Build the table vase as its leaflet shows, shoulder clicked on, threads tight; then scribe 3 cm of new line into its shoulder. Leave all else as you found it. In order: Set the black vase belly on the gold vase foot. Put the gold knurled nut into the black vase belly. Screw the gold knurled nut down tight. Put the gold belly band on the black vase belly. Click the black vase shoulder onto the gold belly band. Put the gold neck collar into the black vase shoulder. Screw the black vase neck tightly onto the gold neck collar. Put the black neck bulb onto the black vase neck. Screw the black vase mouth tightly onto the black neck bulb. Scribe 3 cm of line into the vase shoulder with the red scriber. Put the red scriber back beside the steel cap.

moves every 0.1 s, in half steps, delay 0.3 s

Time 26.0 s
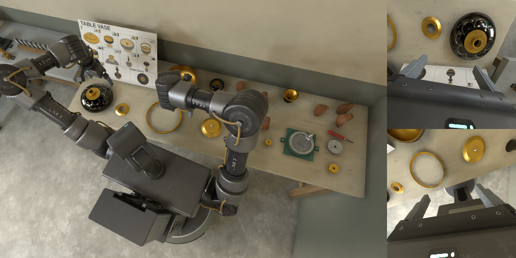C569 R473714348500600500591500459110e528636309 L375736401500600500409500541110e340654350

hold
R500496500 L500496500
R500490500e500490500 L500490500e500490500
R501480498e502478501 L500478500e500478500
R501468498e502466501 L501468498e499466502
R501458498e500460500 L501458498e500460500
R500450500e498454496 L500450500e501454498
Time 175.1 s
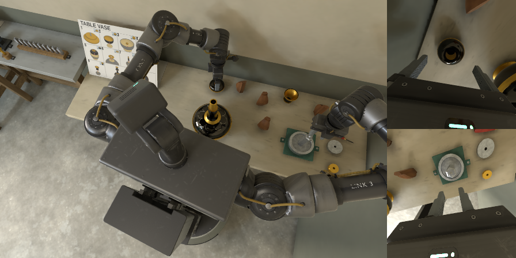C569 R614723322500600500594500465034e634638267 L518756411500600499504499400110e465654398

hold
hold
L500506500
L500516500
L498536499500498503500
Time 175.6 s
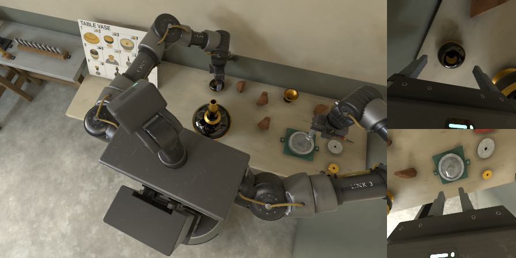C569 R613723322500600500594500465034e634638267 L519757411501600500507500400110e467657397

L499552502
L500558500
L500548500
L498532499
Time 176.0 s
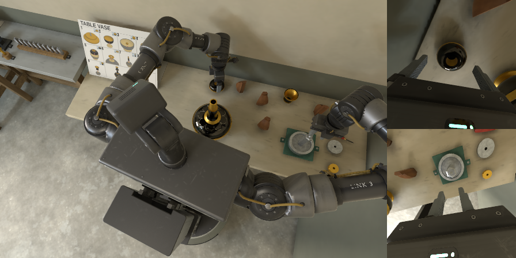C569 R613723321500600500594500465034e634638267 L519762411499600500508500400110e468659397

L500516500
hold
hold
L500500500500500500460
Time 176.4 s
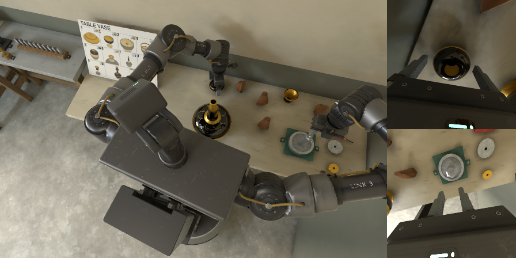C569 R613723322500600500594500465034e634638267 L519771411499600500508500400110e470667395

L500500500500500500460
L498500499500500500460
L498500499500500500460
L500498500500500500460
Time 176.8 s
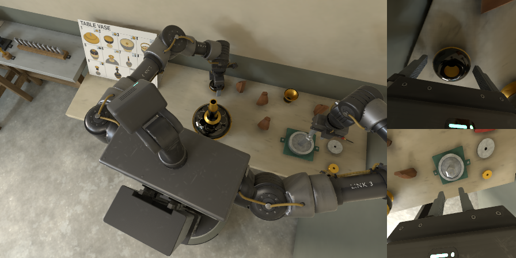C569 R613723322500600500594500465034e634639267 L519772411499600500508500400103e470668395

L500498500500500500490
L500498500500500500490
L500500500500500500490
hold
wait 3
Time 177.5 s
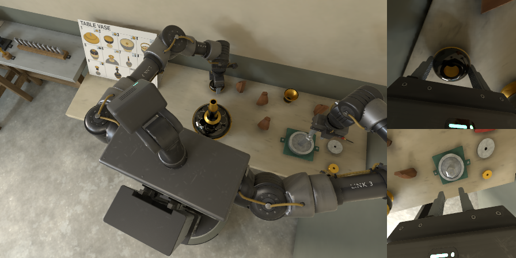C569 R613723322500600500594500465034e634639267 L519772411499600500508500400081e470668395

hold
L500494500
L498486499
L499466494
L497446488
L494424474
L494408461
L492398450
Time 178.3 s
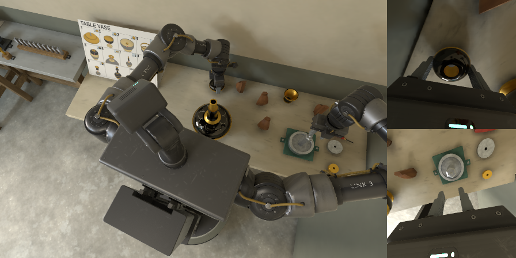C569 R613723322500600500594500465034e634639267 L519767411499600500508500400081e468663396

L491398444
L490398443
L491396441
L491396441e482422487
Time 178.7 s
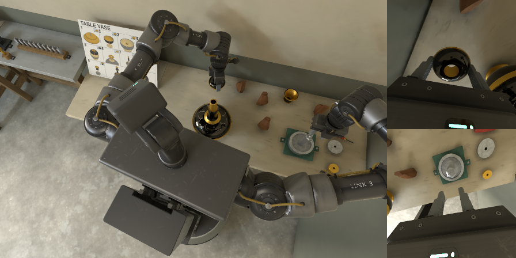C569 R613723322500600500594500465034e634639267 L518751404500600501508501400081e464652398

L491396441e484420481
L491396441
L492396440
L491396441e485410462
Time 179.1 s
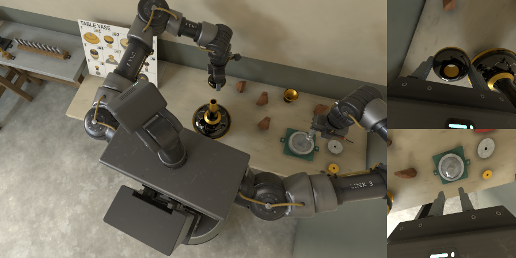C569 R613723322500600500594500465034e634639267 L516730392500600501508501400081e460636397

L492400440e485408457
L491408431e488424459
L489424423498498499500e490444466
L488450412
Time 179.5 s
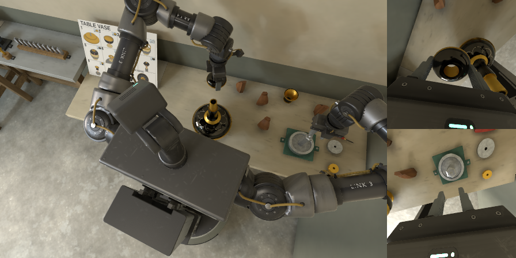C569 R613723322500600500594500465034e634639267 L514709380500600501508501400081e457620391

L487474406
L488494417499500502500
L490506436
L494510461
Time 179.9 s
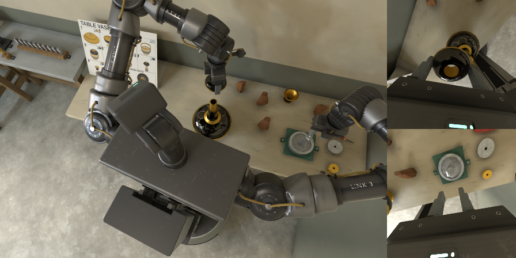C569 R613723321500600500594500465034e634639267 L512693365501600501509501400081e455607384

L497510483
hold
hold
hold
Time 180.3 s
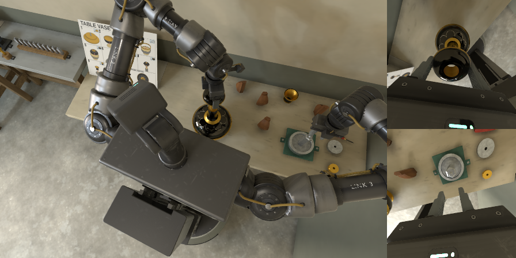C569 R613723321500600500594500465034e634639267 L510693351500600501509501400081e458606381

L500498497
hold
L500502500
L500506500
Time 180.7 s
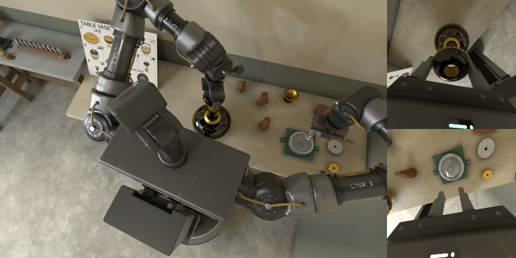C569 R613723322500600500594500465034e634639267 L510694351500600500509500400081e459606381

L498512499
L498516499
L498518499
L500518500
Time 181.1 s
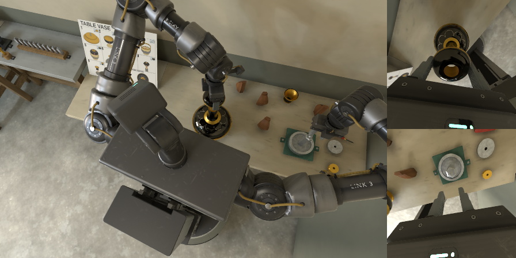C569 R613723322500600500594500465034e634639267 L510695351500600500509500400081e459607381

L500518500
L500522500
L500528500
L498534499
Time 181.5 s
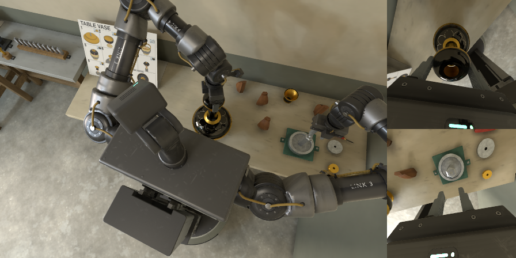C569 R613723322500600500594500465034e634639267 L510698350500600500509500400081e460609382

L500536500
L500536500
L500530500
L498522499
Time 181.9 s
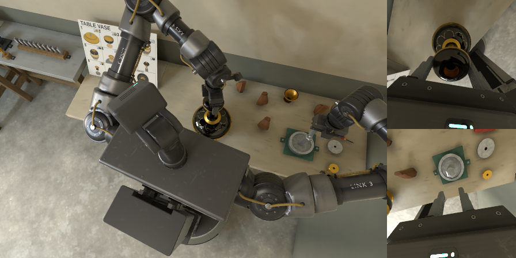C569 R613723322500600500594500465034e634639267 L510705350500600500509500400081e463613384

L498512499e503504500
L500506500e501498498
hold
hold
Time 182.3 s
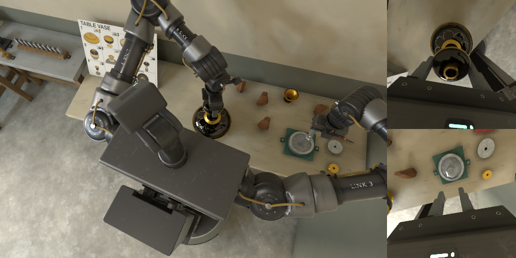C569 R613723322500600500594500465034e634639267 L510711351500600500509500400081e465618386

hold
L500502500500500500525
hold
hold
hold
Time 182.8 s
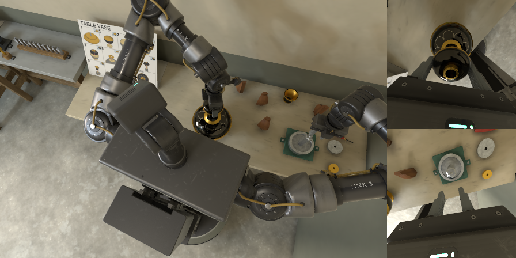C569 R613723322500600500594500465034e634639267 L510711351500600500509500400081e465617385

hold
hold
R499500504 L500494500
R499502514501500498540 L500486500
R499506539503500500540 L499470502
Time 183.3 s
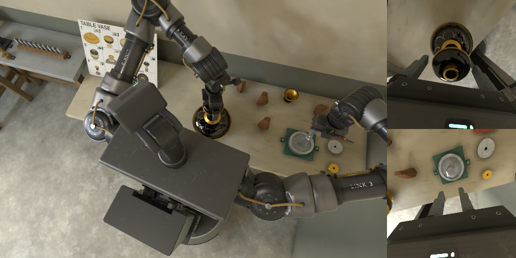C569 R613723322500600500594500465034e634639267 L510711351500600500509500400106e466617385

R498510563506498499540 L495454504
R498520585507498498540 L489440515500494500500
R497528599508498496540 L480438530500488500500
R498538605508498496538e479508586 L464452553500480500500
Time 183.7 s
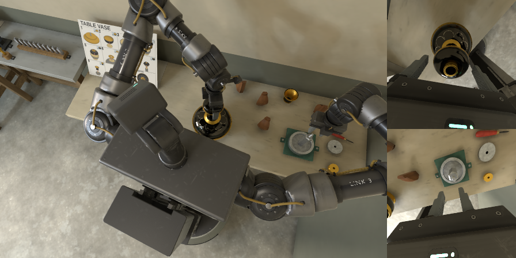C569 R613724329501600502594500466048e633638273 L510705351500600500509500400106e463613384

R498544605510498497500 L449470574499472502500
R499550603510500497500 L435494586497466500500
R498552605510500497500 L428510589500464500500e407514536
R497554602510498497500 L423524585500462500500e409508523
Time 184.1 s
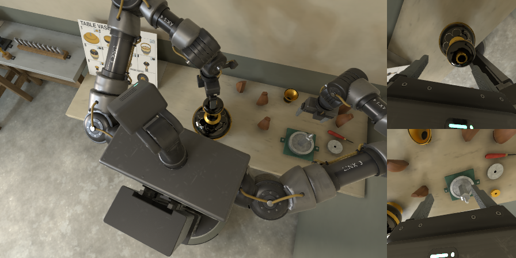C569 R613731347503600506594500467098e630640287 L505696358500600500519500402106e454608385

R499554600510498497500 L421528581502462501500e411504514
R500554599510498497500 L416530575502462501500e411518517
R498550598510498497500 L412530570500462500500e408528517
R499544586508498496500 L407534566500462500500
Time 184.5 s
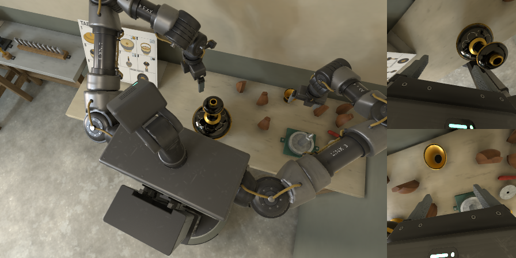C569 R613742368504599512595500468100e624646304 L490698376500600499545499411106e435610392

R498536570507500498500 L405534562502462501500
R500522544507500498500 L403534555502462501500
R501512523 L400532549500462500500
L397530543500460500500e399536489
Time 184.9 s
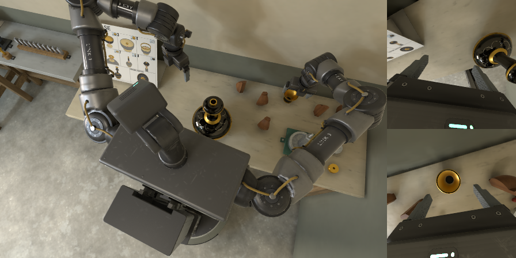C569 R612752387506598517595500469100e615655319 L472705391500600499567499426106e415616395

L395530539502462501500e405532480
L394532534502464501500
L396532528502464501500
L405526522502468501500
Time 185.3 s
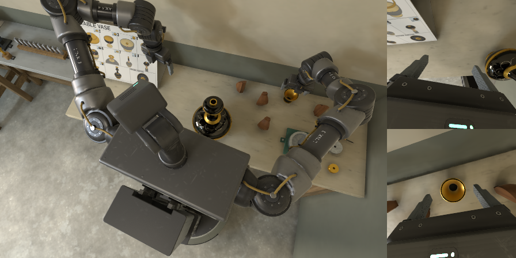C569 R612754391506598519595500469100e612658323 L451712401500600499585499447106e395624395

L419520516500474500500
L449514510500484500500
L474508506502492501500
L492502501
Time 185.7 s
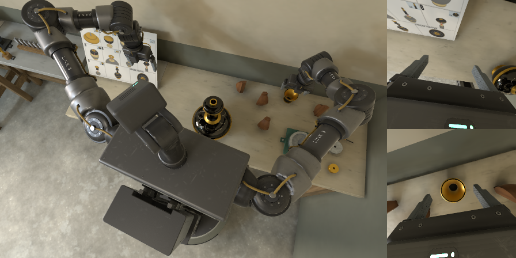C569 R612754391506598519595500469100e612658323 L430718406500600500595500469106e376633389

hold
hold
hold
R500504500
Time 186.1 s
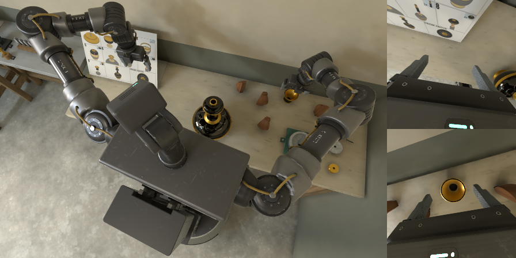C569 R612754391506598519595500469100e612658323 L425719407500600500597500475106e370636386

R501514498
R501532498
R501546498
R501548498e493528510
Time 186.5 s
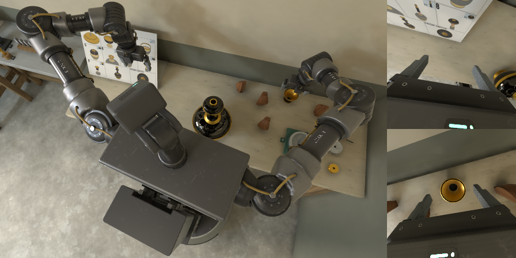C569 R612755391506598519595500469100e612658323 L425719407500600500597500474106e370636386

R501540498
R500528500500500500500
R498516499
hold
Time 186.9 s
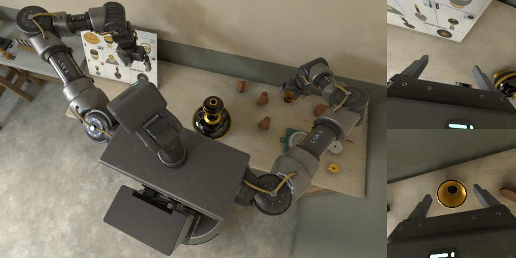C569 R613764391506598519595500469100e611665324 L425719407500600500597500474106e370635386

R500500500
hold
R500500500500500500460
R500500500500500500460
R500500500500500500460
R500498500500500500460
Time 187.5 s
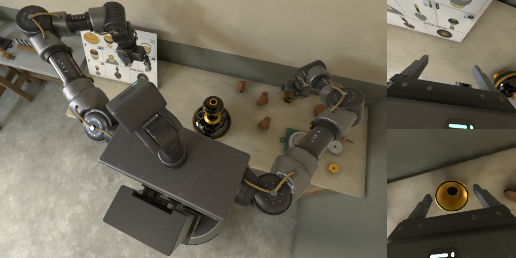C569 R613766391506598519595500469100e610666325 L425719407500600500597500474106e370636386

R500498500500500500460
R500500500500500500490
R500500500500500500490
R500500500500500500490
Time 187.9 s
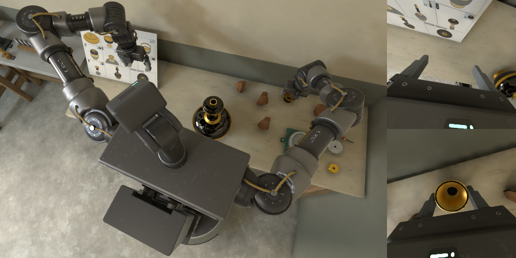C569 R613766391506598519595500469071e610666325 L425719407500600500597500474106e370636386

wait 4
R500494500
R498488499
R497470498500494500500
R491454496500484500500
R479440492497464500500
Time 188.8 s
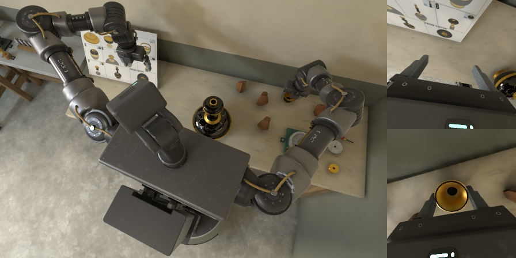C569 R613766391506598519595500469070e610666325 L425719407500600500597500474106e370636386

R467434488494446501500e507442490
R458430487494432501500
R452432485494422501500e501448491
R450434483496418499500
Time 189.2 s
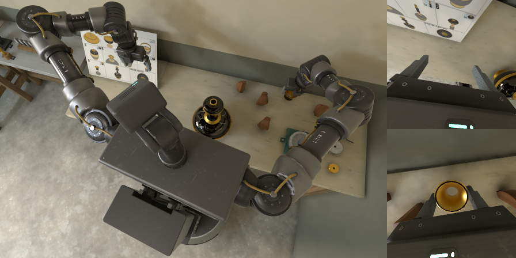C569 R610756390503598519599500486070e612660323 L425719407500600500597500474106e370636386

R453438480494418498500
R454442481494418498500
R453450480495418496500e482458507
R451458482495418496500e481466509
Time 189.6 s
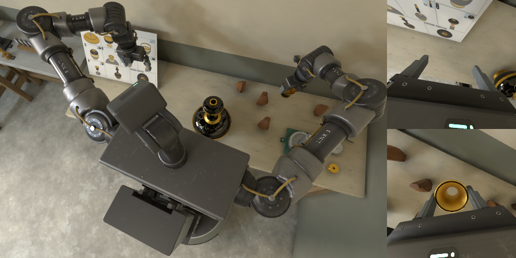C569 R600742387494599515592499540070e613649321 L425719407500600500597500474106e370636386

R453464483496418495500e477464511
R456466483498420496500e473460513
R454466481498418496500e472460512
R454466481499418494500e475470511
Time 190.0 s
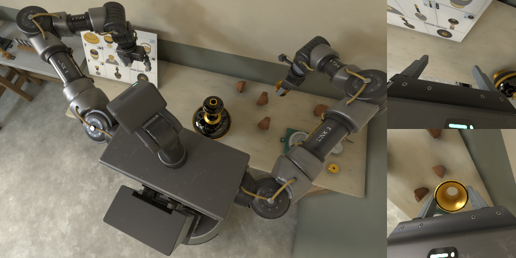C569 R590733383490599506554500584070e609639322 L425719407500600500597500474106e370636386

R456468483499418494500e476472510
R457468484501418496500e472464507
R457466484501420496500
R456466483501420496500
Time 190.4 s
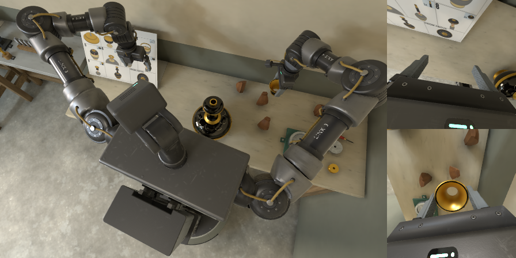C569 R581726379493600500498500600070e604632324 L425719407500600500597500474106e370636386

R453466483504418495500
R455468484504418495500
R456466485502418497500
R456466485501418498500e468456496
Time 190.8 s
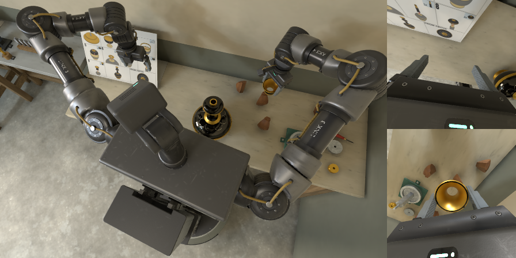C569 R572719376497600498443500582070e598624325 L425719407500600500597500474106e370636386

R455466484502420501500e468456494
R455466484499418502500
R453468483497418500500
R455466484496418499500
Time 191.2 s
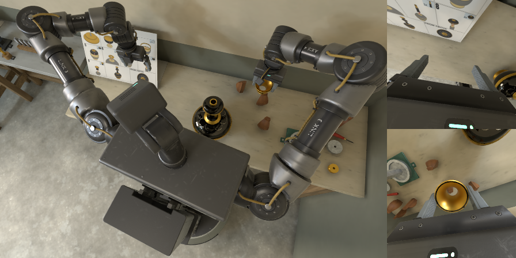C569 R561711372500600499405500530070e590613324 L425719407500600500597500474106e370636386

R456466483496418499500
R456466483496418499500
R456468483494420498500e448462494
R457468484495420496500e443460493
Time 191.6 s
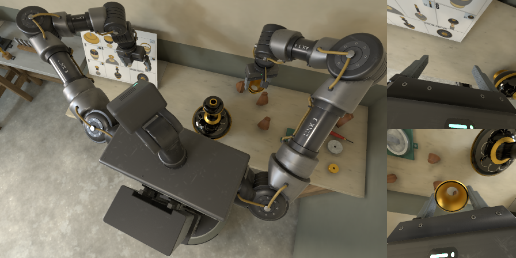C569 R553705370501600497402501479070e584607324 L425719407500600500597500474106e370636386

R456466485495418496500e445460490
R456466485495418496500e448464487
R456468485498420496500e449464482
R456468485498418496500e449464478
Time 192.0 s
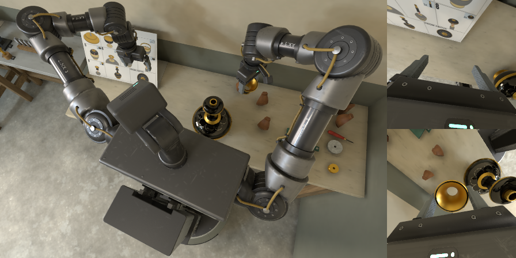C569 R544699366505600495430500428070e574599323 L425719407500600500597500474106e370636386

R456466485498418496500e450464476
R456470485499418494500
R455474487501420496500
R455480487501420496500
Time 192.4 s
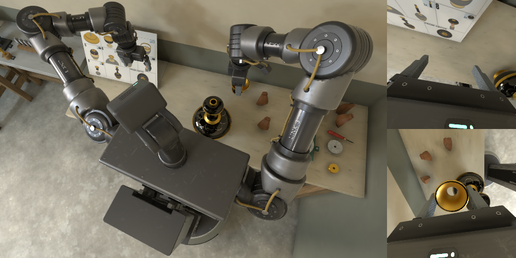C569 R535692363511599498482500402070e563592319 L425719407500600500597500474106e370636386

R457484488501420496500
R455488487502418497500
R455492487502418497500e472482477
R454498489504420498500e474486481
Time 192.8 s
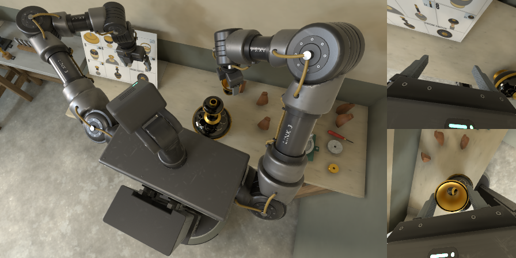C569 R526687360513599506539500408070e555586314 L425719407500600500597500474106e370636386

R457502488504428498500
R465508490504442498500
R476514492503458500500
R487514498500478500500
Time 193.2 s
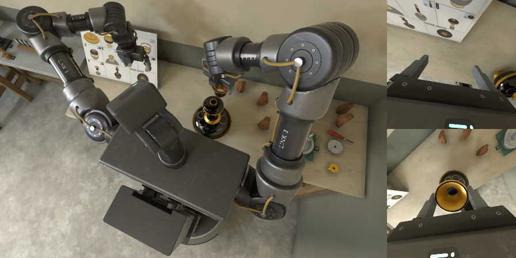C569 R516686358510598515583500444070e549582310 L425719407500600500597500474106e370636386

R496508499500490500500
hold
R501500498
hold
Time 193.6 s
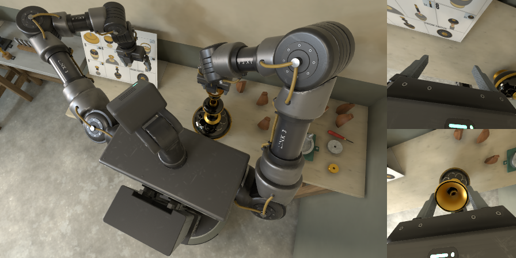C569 R512689357506598518595500467070e547582310 L425719407500600500597500474106e370636386

hold
R500500497
R498500493
R496500485
R495500479
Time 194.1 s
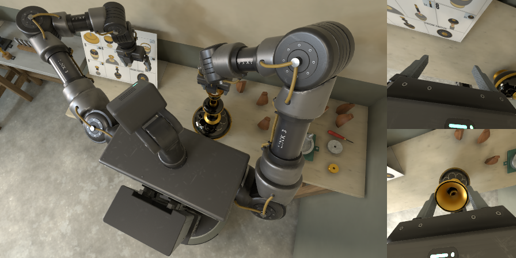C569 R512689357506598519595500468070e547582310 L425719407500600500597500474106e370636386

R496504478
R496508482
R498516489
R498520496
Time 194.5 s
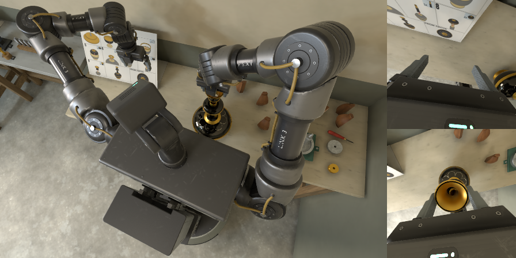C569 R511689354506598519595500468070e547582309 L425719407500600500597500474106e370636386

R500518500501500498500
R500514500
R501508498
R501506498
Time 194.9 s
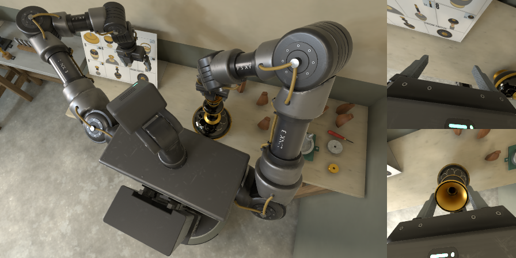C569 R510693352506598519595500468070e546583311 L425719407500600500597500474106e370636386

hold
R500502500
hold
hold
